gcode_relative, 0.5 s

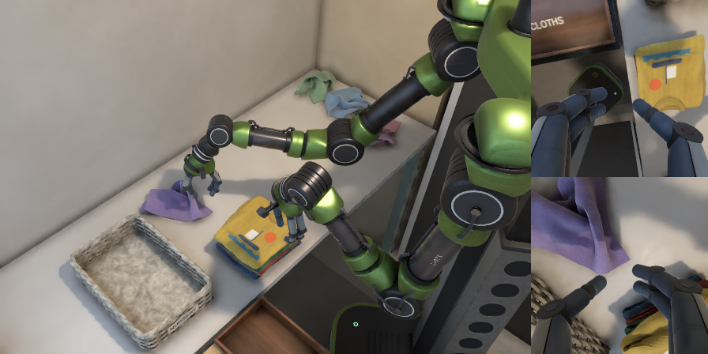R 705 -123 923, -1 -1 -100, -87 -49 1, 32, tips 0 -25 146, 12 24 147, -12 24 147. L 424 93 1073, 0 0 -100, 65 -76 0, 32, tips 0 25 146, 12 -24 147, -12 -24 147. Base. Camera 350 865 2050, 11 -69 -72, -99 -17 1

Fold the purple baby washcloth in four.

T1 G91 G1 X8.5 Y3.7 Z-41.3 A-0.4 B0.7 C0.0 S30.8
T1 M100 (index) 0.0 -1.3 -0.1
T1 M100 (middle) 0.0 -1.3 -0.1
